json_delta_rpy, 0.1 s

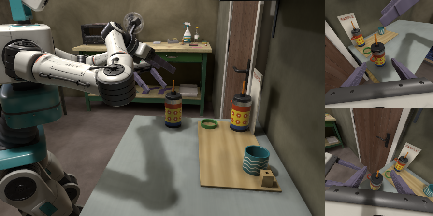R 535 -185 272, 82 10 -56, 12 -99 0, 89. L 550 -71 153, 23 -80 -56, -96 -27 0, 95. Camera 75 -1028 489, 43 82 -38, 88 -47 -1

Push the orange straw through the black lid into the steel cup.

{"right": {"position": {"x": -0.9, "y": 0.4, "z": 0.9}}}
